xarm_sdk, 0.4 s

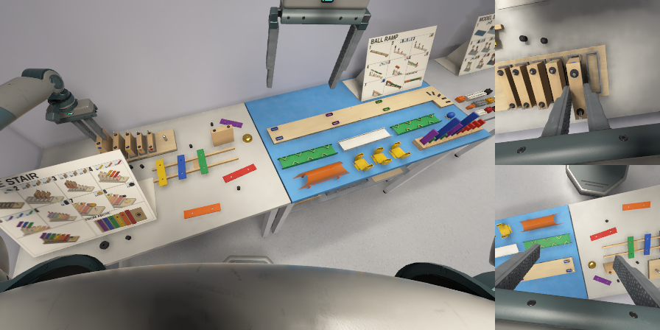R 512 -107 1268, 0 0 -100, 0 100 0, 128. L 631 625 907, 0 0 -100, -33 94 0, 21. Base. Head 1 58. Camera 125 4 1540, 52 1 -85, 2 -100 0
right.set_servo_cartesian([511.5, -107.0, 1267.5, -180.0, -0.1, 180.0])
right.set_gripper_position(850)
left.set_servo_cartesian([630.9, 624.5, 907.5, 179.8, -0.2, -160.7])
left.set_gripper_position(141)
base.move(0.0, 0.0, 0.0)
head.move(1.2, 58.4)

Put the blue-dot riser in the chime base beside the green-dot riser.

right.set_servo_cartesian([511.1, -107.0, 1267.8, -180.0, -0.1, 180.0])
left.set_servo_cartesian([630.0, 625.2, 898.8, 179.9, -0.2, -160.2])
left.set_gripper_position(0)
base.move(-0.1, -0.1, 0.0)
